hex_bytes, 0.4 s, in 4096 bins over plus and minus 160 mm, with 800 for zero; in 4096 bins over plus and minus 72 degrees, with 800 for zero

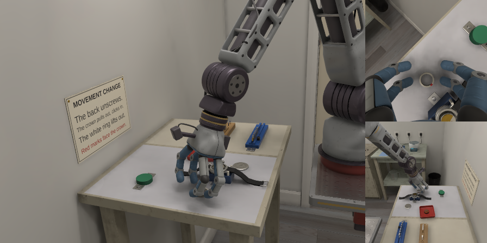R -10 396 656, -34 93 -14, -39 0 92, 55, tips 19 -35 135, 18 36 136, -18 36 136, -18 -35 135. Camera 417, -3 33 94, 100 9 0

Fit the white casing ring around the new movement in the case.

7D8807860800800800AF180087B7B980078E7C080078C7C080086C7C0
